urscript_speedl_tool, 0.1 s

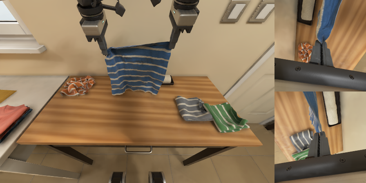R 137 145 400, 2 97 24, 0 -24 97, 2. L -134 170 400, 1 97 22, 0 22 -97, 2. Base. Head 0 46. Camera 1259, 0 72 70, 100 0 0

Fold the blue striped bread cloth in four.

speedl(in_tool([0.005, -0.086, 0.073, 0.26, -0.01, 0.02]), a=5) # right
rq_move(250) # right
speedl(in_tool([-0.008, 0.087, 0.071, -0.18, 0.01, 0.03]), a=5) # left
rq_move(251) # left
set_base([0.000, 0.000, 0.00])
set_head([0.00, 0.00])
